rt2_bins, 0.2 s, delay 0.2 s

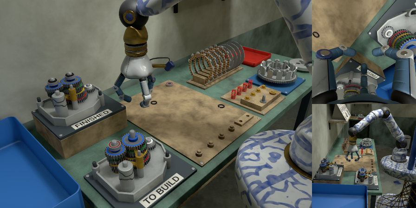R 424 320 124, 0 1 -100, -50 87 1, 42, tips 0 -29 132, 26 14 133, -25 15 133. Base. Camera -231 552 528, 79 -34 -51, -42 -91 -3

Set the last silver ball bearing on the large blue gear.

0 156 103 122 127 128 109 179 128 128 128 128 128 128 128 128 128 128 128 128
